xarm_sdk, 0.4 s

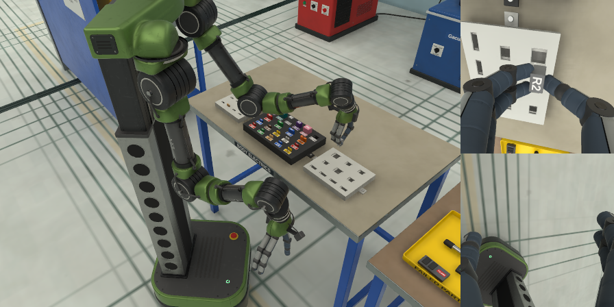R 379 -446 77, -14 -44 -89, -57 -70 43, 126, tips 0 -75 146, 12 74 147, -12 74 147. L 619 86 104, -10 -10 -99, 71 69 -15, 8, tips 0 13 143, 12 -12 146, -12 -12 146. Base. Camera 394 -1098 1080, -13 74 -66, 99 11 -7
right.set_servo_cartesian([378.8, -445.6, 76.6, 154.0, -8.4, -34.9])
right.set_gripper_position(850)
right.move_thumb(0.0, -74.9, 145.6)
right.move_index(11.5, 73.7, 146.7)
right.move_middle(-11.5, 73.7, 146.7)
left.set_servo_cartesian([619.5, 86.0, 104.3, -171.6, 0.2, 133.9])
left.set_gripper_position(55)
left.move_thumb(0.0, 13.1, 143.2)
left.move_index(11.5, -12.0, 146.2)
left.move_middle(-11.5, -12.2, 146.1)
base.move(0.0, 0.0, 0.0)

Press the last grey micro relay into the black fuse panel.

right.set_servo_cartesian([378.8, -445.8, 76.4, 153.9, -8.4, -34.9])
right.move_index(11.5, 73.6, 146.8)
right.move_middle(-11.5, 73.6, 146.8)
left.set_servo_cartesian([541.1, 178.4, 96.3, -170.7, -0.3, 133.8])
left.set_gripper_position(0)
left.move_thumb(0.0, -22.7, 118.4)
left.move_index(11.5, 21.2, 126.3)
left.move_middle(-11.5, 20.0, 127.1)
